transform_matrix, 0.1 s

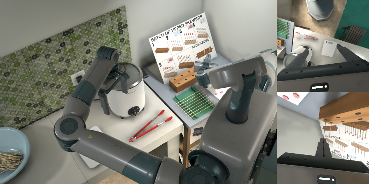R 447 -761 144, 28 -92 -26, 96 29 0, 1. L 577 -37 411, 0 0 -100, 0 100 0, 128. Base. Camera -92 690 1518, 41 -54 -74, -85 -53 -8
right matrix: -0.077 0.958 0.276 0.447 0.251 0.287 -0.924 -0.761 -0.965 -0.002 -0.263 0.144; gripper: 0.001
left matrix: -1.000 0.000 -0.002 0.577 0.000 1.000 0.002 -0.037 0.002 0.002 -1.000 0.411; gripper: 0.128
base: 0.000 0.000 0.000

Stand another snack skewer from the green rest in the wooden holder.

right matrix: -0.078 0.958 0.276 0.447 0.252 0.287 -0.924 -0.761 -0.965 -0.002 -0.264 0.125; gripper: 0.000
left matrix: -1.000 0.000 -0.002 0.577 0.000 1.000 0.001 -0.038 0.002 0.001 -1.000 0.411
base: 0.000 0.000 0.001
